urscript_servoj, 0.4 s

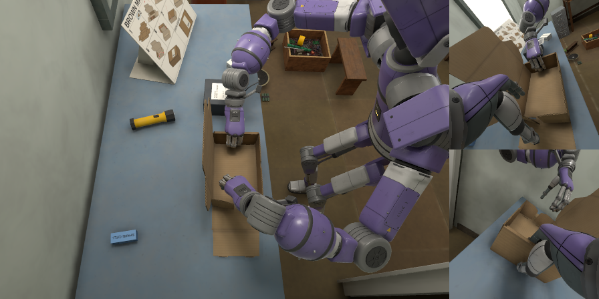R joints 97 32 -92 90 103 -42 -44, 486 19 26, 1 11 -99, 4 99 11, 9, tips 15 33 124, 21 56 126, 4 58 125, -12 59 121. L joints 56 48 -11 100 81 -89 -38, 494 262 122, 0 -2 -100, -48 88 -2, 85, tips 15 3 125, 21 -97 126, 4 -97 126, -13 -97 121. Torso joints 426. Base. Camera 576 529 948, -4 -46 -89, -100 3 4
servoj([1.7014, 0.5638, -1.6113, 1.5650, 1.8001, -0.7268, -0.7710]) # right
rq_move(231) # right
set_thumb([0.015, 0.033, 0.124]) # right
set_index([0.021, 0.056, 0.126]) # right
set_middle([0.004, 0.058, 0.125]) # right
set_ring([-0.012, 0.059, 0.121]) # right
servoj([0.9844, 0.8309, -0.1998, 1.7474, 1.4060, -1.5450, -0.6662]) # left
rq_move(28) # left
set_thumb([0.015, 0.003, 0.125]) # left
set_index([0.021, -0.097, 0.126]) # left
set_middle([0.004, -0.097, 0.126]) # left
set_ring([-0.013, -0.097, 0.121]) # left
set_torso([0.426])
set_base([0.000, 0.000, 0.0000])

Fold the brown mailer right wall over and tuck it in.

servoj([1.7058, 0.5593, -1.6161, 1.5617, 1.7936, -0.7314, -0.7624]) # right
rq_move(255) # right
set_thumb([0.019, 0.065, 0.110]) # right
set_index([0.020, 0.040, 0.118]) # right
set_middle([0.004, 0.048, 0.121]) # right
set_ring([-0.012, 0.055, 0.120]) # right
servoj([0.9253, 0.8732, -0.1318, 1.5373, 1.4343, -1.4817, -0.8692]) # left
set_base([0.000, 0.000, -0.0005])
